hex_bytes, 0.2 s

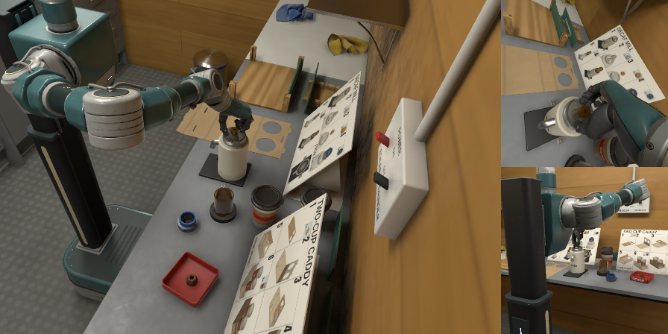R 9 724 848, -1 100 -1, 85 2 53, 36, tips 15 21 124, 24 72 125, 6 72 125, -10 40 66, -21 39 59. Base. Camera 912, 6 72 69, 100 -8 0

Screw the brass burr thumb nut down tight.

7FA8027FB7F87F967C9FC800800800800800800800800800800800800800800800800800800
